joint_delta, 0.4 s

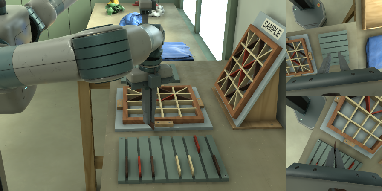R joints 112 38 -108 118 -76 78 -35, 517 -162 58, 0 0 -100, 93 37 0, 5. L joints 121 61 -105 109 -72 96 -132, 530 371 155, 0 0 -100, 0 100 0, 30. Torso joints 599. Camera 455 -1127 602, 4 90 -43, 100 -4 0

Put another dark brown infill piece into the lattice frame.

R476363545482507487474495 L500501500500500499500500
